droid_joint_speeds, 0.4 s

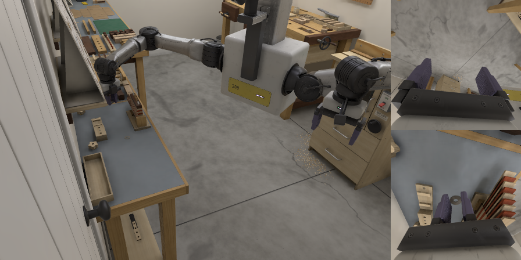R joints 99 86 -105 102 -91 83 -71, 419 -546 78, 1 0 -100, -100 5 -1, 23. L joints 10 114 12 123 122 -94 35, 322 410 316, 0 0 -100, 0 -100 0, 94. Torso joints 359. Base. Camera 1080 531 784, -62 -52 -59, -65 76 2

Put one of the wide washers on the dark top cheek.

[0.20, 0.15, 0.31, 0.59, 0.16, 0.48, 0.89, 0.79, 0.00, 0.00, 0.00, 0.00, 0.00, 0.00, 0.00, 0.00, 0.000, 0.000, 0.000, 0.000]
